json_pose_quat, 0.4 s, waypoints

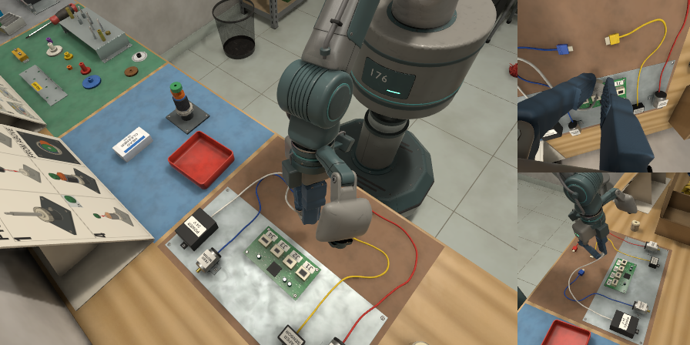R 687 90 89, 20 15 -97, 50 84 23, 14. Camera 919 219 650, -37 -39 -84, -62 78 -9
{"arm": {"position": [0.687, 0.090, 0.089], "rotation": [0.075, 0.268, 0.955, 0.100], "gripper": 0.014}}

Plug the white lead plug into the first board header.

{"arm": {"position": [0.731, 0.123, 0.083], "rotation": [0.209, 0.092, 0.973, 0.035], "gripper": 0.000}}
